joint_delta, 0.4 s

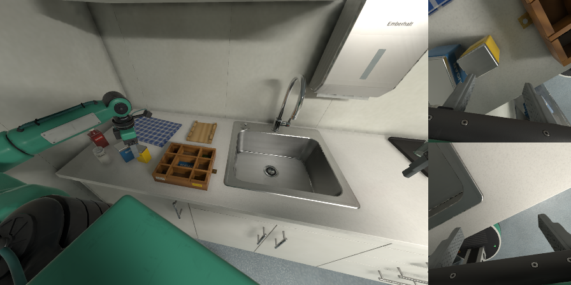R joints 105 58 -95 92 -82 97 -146, 611 -388 217, 0 0 -100, 0 -100 0, 110. L joints 110 104 -106 122 87 -101 -11, 341 557 118, -7 4 -100, -48 -88 0, 70. Torso joints 671. Base. Camera 127 41 558, 64 36 -68, 49 -87 0

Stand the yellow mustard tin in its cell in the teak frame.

L486497516465497539155500 B500500500
